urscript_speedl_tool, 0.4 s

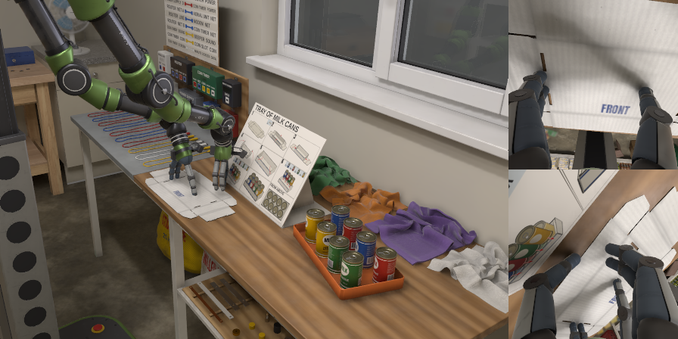R -102 812 1663, -5 96 -27, -18 -28 -94, 36, tips 0 -27 145, 12 26 147, -12 26 147. L -236 823 1693, 0 100 2, 57 2 -82, 126, tips 0 78 145, 12 -73 147, -12 -74 147. Base. Camera 1638, 1 41 91, 100 -1 0

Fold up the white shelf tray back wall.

speedl(in_tool([-0.020, 0.026, -0.012, 0.00, 0.00, 0.00]), a=5) # right
rq_move(183) # right
set_thumb([0.000, 0.000, 0.000]) # right
set_index([0.000, 0.000, 0.000]) # right
set_middle([0.000, 0.000, 0.000]) # right
speedl(in_tool([0.000, 0.000, 0.000, 0.00, 0.00, 0.00]), a=5) # left
rq_move(14) # left
set_thumb([0.000, -0.006, 0.001]) # left
set_index([0.000, 0.000, 0.000]) # left
set_middle([0.000, 0.000, 0.000]) # left
set_base([0.000, 0.000, 0.000])
